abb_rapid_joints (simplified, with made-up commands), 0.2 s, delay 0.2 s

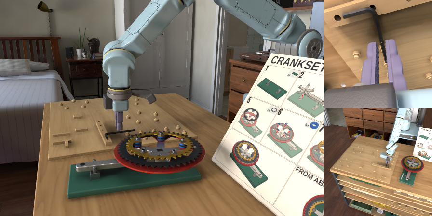R joints -2 57 -6 81 -14 48 -12, 669 -32 876, 1 -10 -99, 0 -99 10, 10. Torso joints 581. Base. Camera 822 714 1156, -34 -89 -29, -93 35 1
MoveAbsJ [-2.4,57.1,-6.0,80.8,-13.9,48.3,-12.5], v10, fine, tool0;
g_MoveTo 10.0;
Set_torso [580.7];
Set_base [0.0,0.0,0.0];

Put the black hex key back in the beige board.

MoveAbsJ [-19.4,62.2,-23.1,79.4,-24.8,51.4,2.0], v400, fine, tool0;
Set_base [0.0,0.1,0.0];
